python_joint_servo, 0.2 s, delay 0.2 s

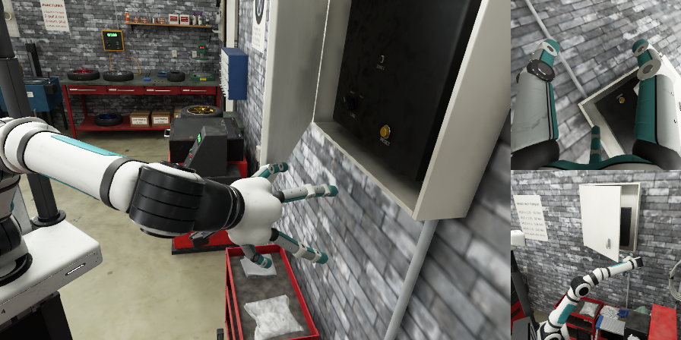R joints -4 32 57 60 77 -80, 730 254 1507, 18 86 -48, 12 47 88, 158, tips 0 -90 147, 86 -28 147, 52 73 147, -53 73 147, -85 -28 147. Torso joints 836. Camera 930 -168 1823, -48 76 -44, 83 56 5
arm.servo_j([-0.061, 0.552, 0.998, 1.047, 1.343, -1.402])
arm.gripper.move(0.158)
arm.move_thumb(0.000, -0.090, 0.147)
arm.move_index(0.086, -0.028, 0.147)
arm.move_middle(0.052, 0.073, 0.147)
arm.move_ring(-0.053, 0.073, 0.147)
arm.move_little(-0.085, -0.028, 0.147)
torso.move(0.836)

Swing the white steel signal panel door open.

arm.servo_j([-0.117, 0.299, 1.283, 0.959, 1.351, -1.595])
arm.move_middle(0.053, 0.073, 0.147)
